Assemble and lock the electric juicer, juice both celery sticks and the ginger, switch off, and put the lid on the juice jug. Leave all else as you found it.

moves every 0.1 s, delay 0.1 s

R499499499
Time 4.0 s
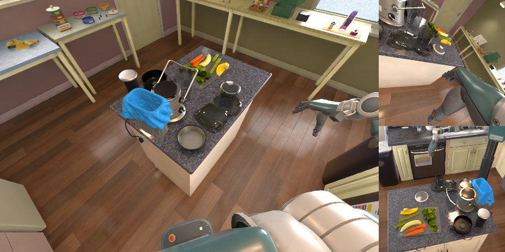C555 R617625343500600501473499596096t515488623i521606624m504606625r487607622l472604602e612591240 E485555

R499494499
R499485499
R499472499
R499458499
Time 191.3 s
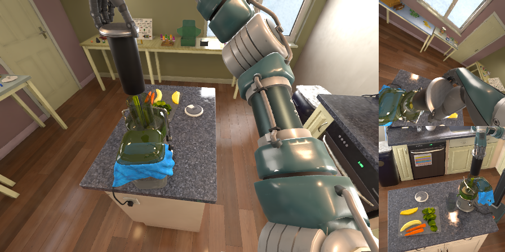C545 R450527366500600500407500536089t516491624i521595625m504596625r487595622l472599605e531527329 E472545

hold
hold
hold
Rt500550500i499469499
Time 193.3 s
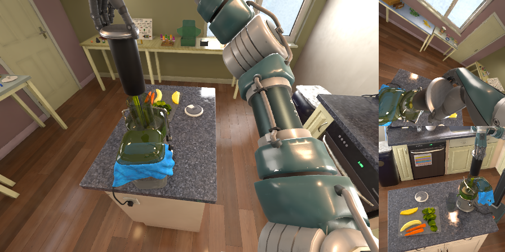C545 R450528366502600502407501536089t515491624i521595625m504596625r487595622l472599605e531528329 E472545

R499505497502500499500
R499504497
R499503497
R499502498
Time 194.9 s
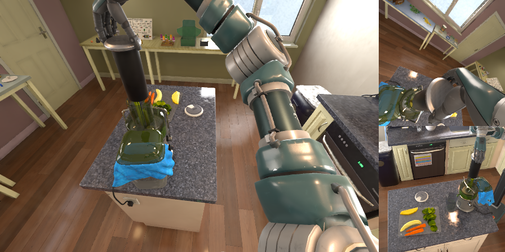C545 R450535366502600503407501536090t514490624i521594625m504595625r488595622l472599605e534532331 E472545

R499503498
R500503498
R500503498
R500502497
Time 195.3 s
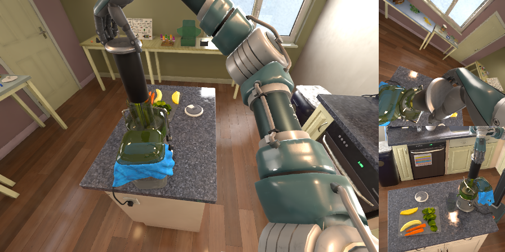C545 R450537366502600503407501536089t514490624i521594625m504595626r488594622l472599605e534533331 E472545

R499502497
R499503497
R499504498
R500505499t502549501m500486499
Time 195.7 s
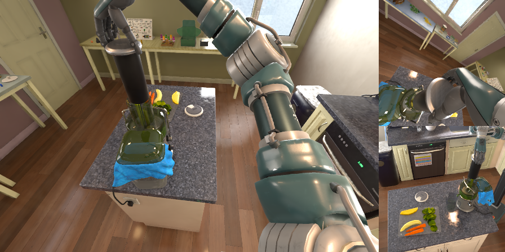C545 R450537366502600503407501536089t514490624i521594625m504595626r488594621l472599605e535534331 E472545

R500506500
R500507501
R500508501
R500510501
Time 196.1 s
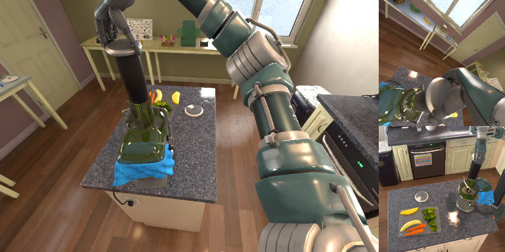C545 R450538366502600504407501536089t516490624i521594625m504594626r488594621l472599605e535534332 E472545

hold
hold
Rt499549501r501492501
hold
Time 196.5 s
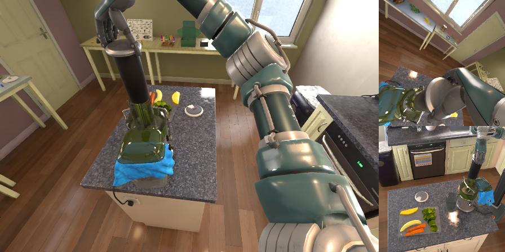C545 R450538366502600504407501536089t517490624i521594625m504594626r488593621l472599605e534534333 E472545

hold
hold
hold
Rt498549501r501493500
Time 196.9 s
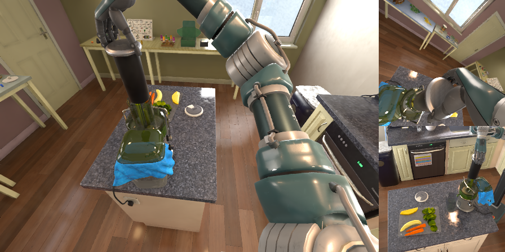C545 R450538366502600504407501536089t517490624i521594625m504594626r488593622l472599605e534534333 E472545

hold
hold
hold
Rt497549501
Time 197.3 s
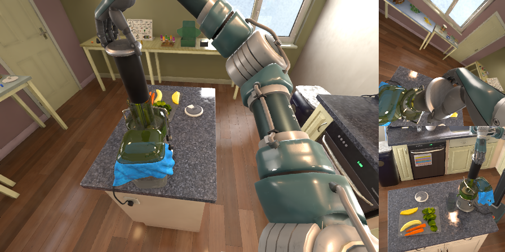C545 R450538366502600504407501536089t517490624i521594625m504594626r488593622l472599605e534534333 E472545

hold
hold
hold
hold
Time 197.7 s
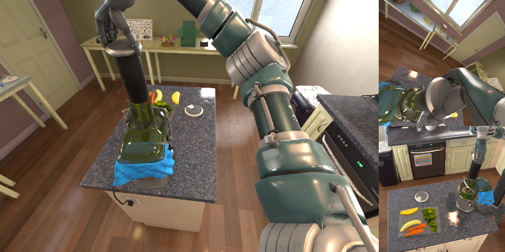C545 R450538366502600503407501536089t516490624i521594625m504594626r488593622l472599605e534534333 E472545

hold
hold
Rt496549501
hold
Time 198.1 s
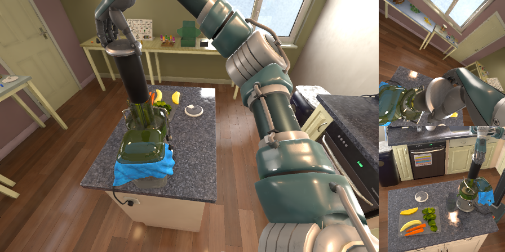C545 R450538366502600503407501537089t516490624i521594625m504594626r488593622l472599605e534534333 E472545

hold
R500506501
R500502501
R500500501
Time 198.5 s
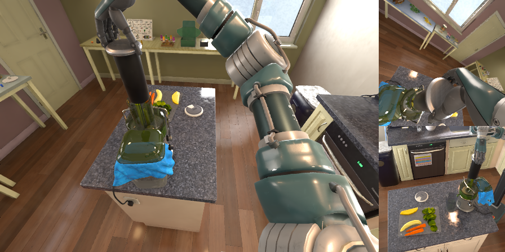C545 R450537366503600503407502537089t514490624i521594625m504594626r488593622l472599605e534534332 E472545

R500498500499499501500
R500498498498499501500
R499498498498500501500
R499498497499500501500
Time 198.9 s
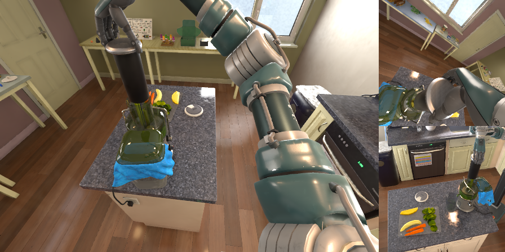C545 R450537366502600500407502536089t513490624i521594625m504594626r488594622l472599605e534533331 E472545

R499498497499500502500t501549501
R500498498499500501500
hold
hold
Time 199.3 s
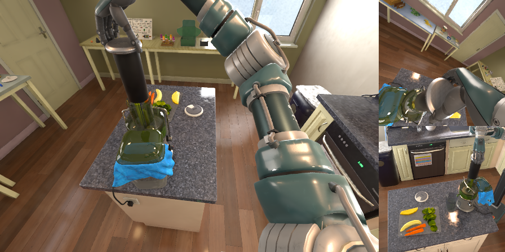C545 R450537366501600499407501536089t512490623i521594625m504594626r488594622l472599605e534534331 E472545

Rt503549501
hold
R499499497
hold
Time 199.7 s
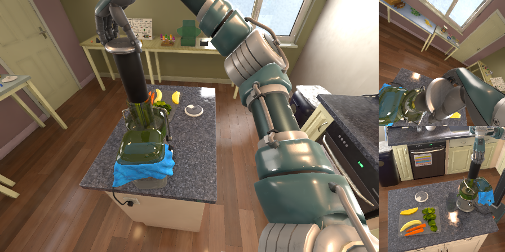C545 R450537366501600499407501536089t514490624i521594625m504594626r488594622l472599605e534534331 E472545

R498499497
hold
hold
hold
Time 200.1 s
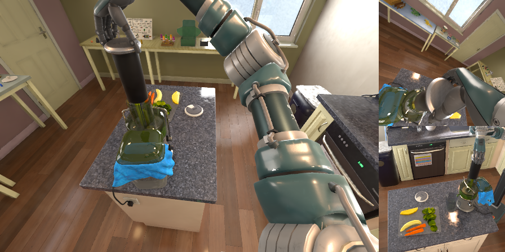C545 R449537366501600499407501536089t514490624i521594625m504594626r488594622l472599605e533534331 E472545

Rt503549501i498469499
hold
hold
hold
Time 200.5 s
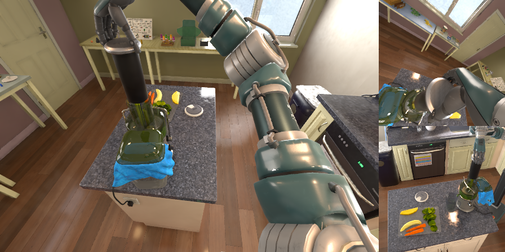C545 R450537366501600499407501536089t516490624i520594625m504594626r488593622l472599605e533534331 E472545

hold
hold
hold
hold
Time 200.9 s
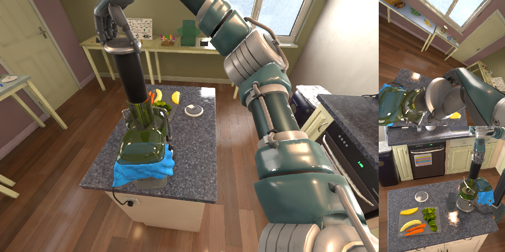C545 R450537366501600499407501536089t516490624i520594625m504594626r488593622l472599605e533534331 E472545

hold
hold
hold
Rt500549501
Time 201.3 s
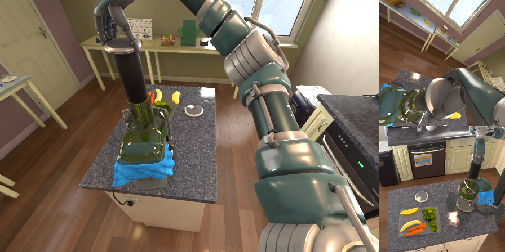C545 R450537366501600499407501536089t516490624i520594625m504594626r488593622l472599605e533534331 E472545

hold
hold
hold
hold
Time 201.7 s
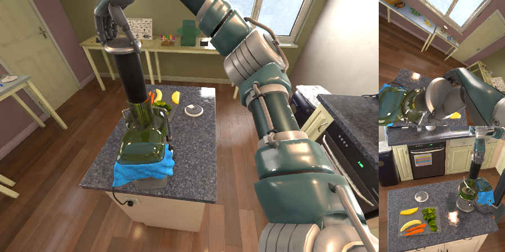C545 R450537366501600499407501536089t516490624i520594625m504594626r488593622l472599605e533534331 E472545

hold
R500499497499500500500
hold
R499500497t499549501m501487500
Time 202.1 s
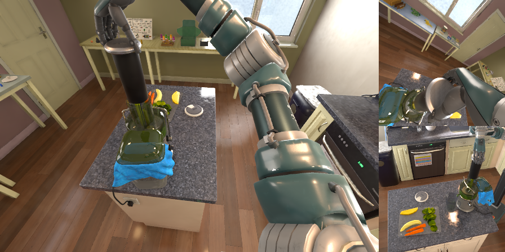C545 R450537366501600498407502536089t516490624i520594625m504594626r488593622l472599605e533534331 E472545

hold
R499502498
R500503498
R500503498
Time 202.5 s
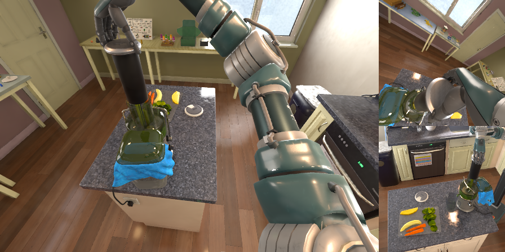C545 R450538366501600498407502536089t515490624i520594625m504594626r488593622l472599605e534534331 E472545

R500502498
R499503498
R499503497
R499503497
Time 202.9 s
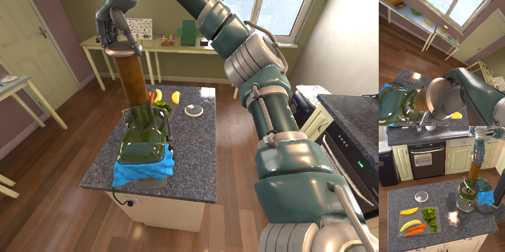C545 R449539366501600498407502536089t515490624i520594625m504594626r488593622l472599605e534535332 E472545

R500502498
R500503498
R500502498
R499501498
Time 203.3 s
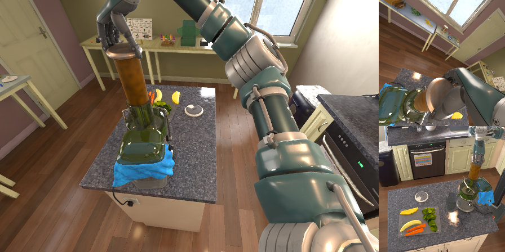C545 R450541366501600498407502536089t515490624i520594625m504594626r488593622l472599605e534536332 E472545

hold
hold
hold
hold
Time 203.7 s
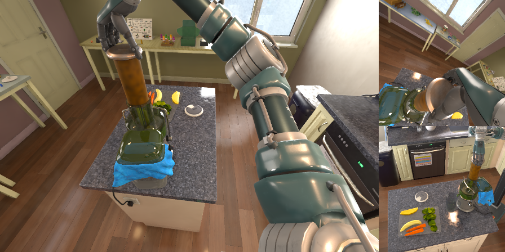C545 R449541366501600497407502536089t515490624i520594625m504594626r488593622l472599605e534536332 E472545

hold
hold
R500501497
R500502497
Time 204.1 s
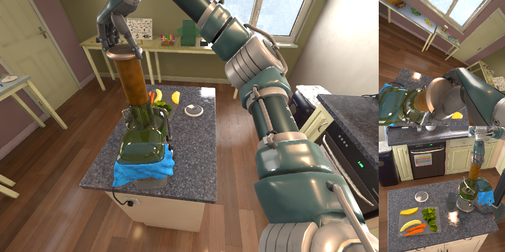C545 R449541366501600498407502536089t515490624i520594625m504594626r488593622l472599605e534536332 E472545

R500503498
R499502499
R499503498
R499503498
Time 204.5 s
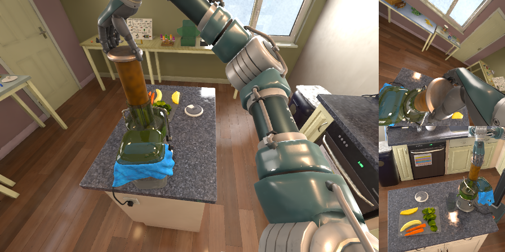C545 R449542366501600498407502536089t515490624i520594625m504594626r488593622l472599605e535537332 E472545

R500503498
R500502498
R500502498
R499502498e501499500
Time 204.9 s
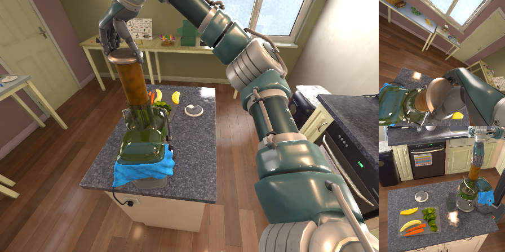C545 R450544366501600498407502536089t515490624i520594625m504594626r488593622l472599605e536538332 E472545

R499502497
R500502497
R500503497
R499503498
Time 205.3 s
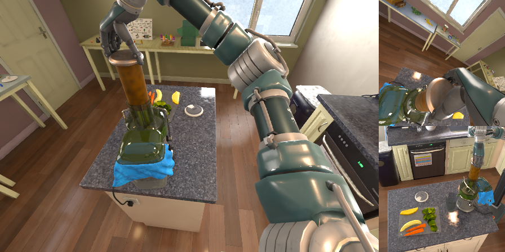C545 R450545366501600498407502536089t515490624i520594625m504594626r488593622l472599605e536538332 E472545

R499503498
R499503498
R500503498
R500502498
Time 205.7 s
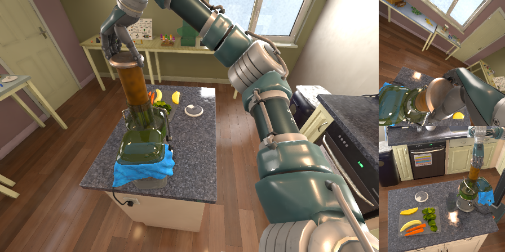C545 R450547366501600498407502536089t515490624i520594625m504594626r488593622l472599605e537539332 E472545

R500501498
hold
hold
hold
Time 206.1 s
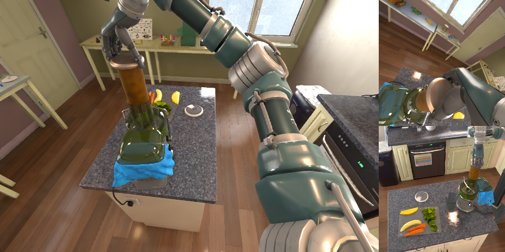C545 R450547366501600498407502536089t515490624i520594625m504594626r488593622l472599605e537540332 E472545

hold
hold
hold
R499500498
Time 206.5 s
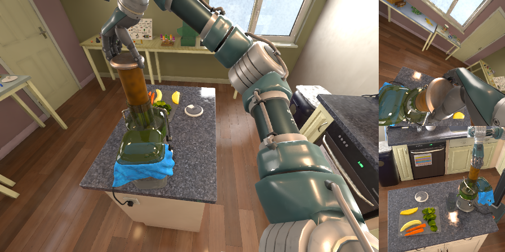C545 R450547366501600498407502536089t515490624i520594625m504594626r488593622l472599605e537540332 E472545

R499502498
R499503498t499549501i500468499m501487499r500492501
R500503498
R500503498
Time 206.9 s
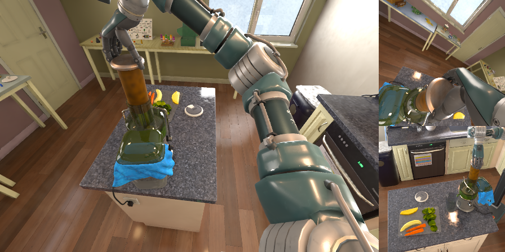C545 R449549366501600498407502536089t514490624i521594626m504594626r487593622l472599605e537540333 E472545

R500502498
R499502498
R499502497
R499503497
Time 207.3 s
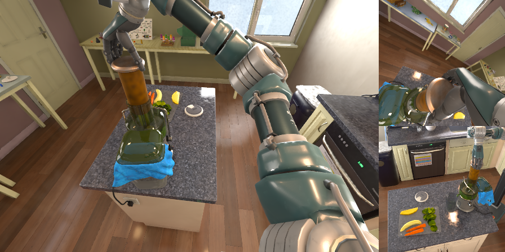C545 R449550366501600498407502536089t514490624i522594626m504594626r487593622l472599605e538541333 E472545

R500503498
R500503498
R499503498t501549501i498469498r501493500
R499502498
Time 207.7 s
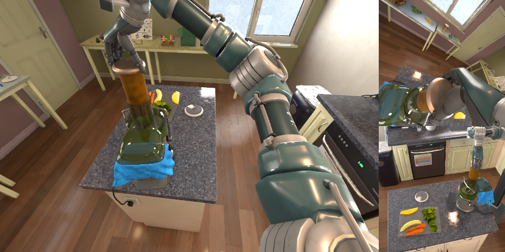C545 R450552366501600498407502536089t514490624i522594626m504594626r487593622l472599605e538542333 E472545

R499502498
R499502497
R500502497
R500502498
